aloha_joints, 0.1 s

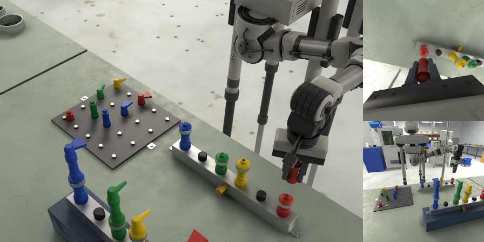R joints -95 107 78 93 72 101 151, 594 371 180, -1 1 -100, 47 -88 -1, 24. Torso joints 593. Base. Camera 1262 645 966, -54 -51 -67, -69 73 0
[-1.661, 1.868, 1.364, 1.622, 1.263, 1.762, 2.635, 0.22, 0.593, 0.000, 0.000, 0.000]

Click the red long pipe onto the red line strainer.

[-1.666, 1.852, 1.377, 1.645, 1.277, 1.744, 2.625, 0.01, 0.593, 0.000, 0.000, 0.000]
